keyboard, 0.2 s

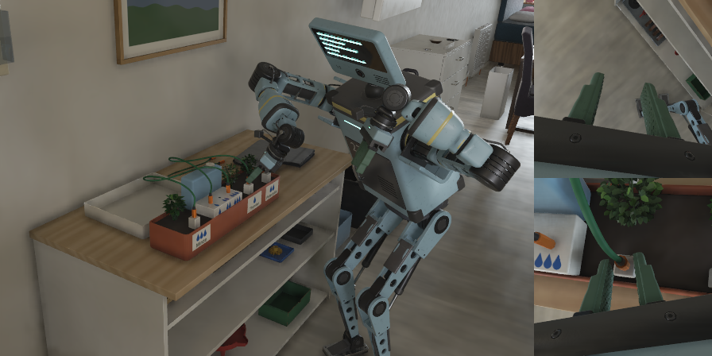R -14 766 1759, -59 80 13, 22 1 98, 24. L 280 565 1421, -37 93 -2, -8 -1 100, 43. Base. Camera 905, 2 40 92, 100 -5 0

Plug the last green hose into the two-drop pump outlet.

R> d10 r5 s2
